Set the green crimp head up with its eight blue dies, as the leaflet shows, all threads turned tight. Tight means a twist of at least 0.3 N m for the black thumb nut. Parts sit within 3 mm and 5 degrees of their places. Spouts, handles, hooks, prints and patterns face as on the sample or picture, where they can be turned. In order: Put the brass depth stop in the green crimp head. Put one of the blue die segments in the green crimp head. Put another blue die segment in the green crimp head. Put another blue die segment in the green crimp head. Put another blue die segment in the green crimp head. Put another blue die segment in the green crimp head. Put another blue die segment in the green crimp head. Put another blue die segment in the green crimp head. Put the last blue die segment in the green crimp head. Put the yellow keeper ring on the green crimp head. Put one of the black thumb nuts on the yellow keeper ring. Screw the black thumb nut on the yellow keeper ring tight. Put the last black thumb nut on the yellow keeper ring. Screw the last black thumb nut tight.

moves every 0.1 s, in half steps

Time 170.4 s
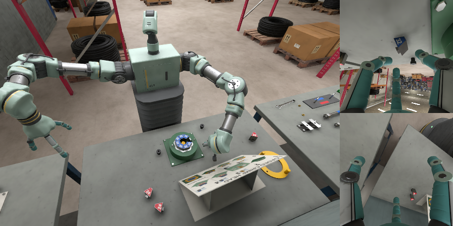C547 R382639337500600500596500530142t500418647i571541647m429541647e354586402 L569696377518577561407534485046t500555647i516490647m484490647e581614397

L504498503506514511500
L502498502
hold
hold
hold
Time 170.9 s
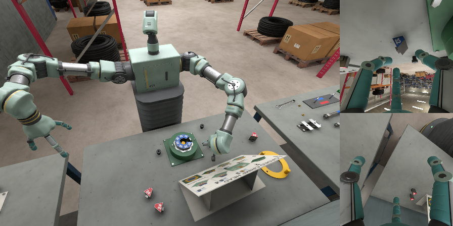C547 R382639337500600500596500530142t500418647i571541647m429541647e354586402 L569696376518576562406531489046t500555647i516490647m484490647e581615397

Lt500494500i495503500m505503501
hold
Li494503500m505503500
Lm504502499
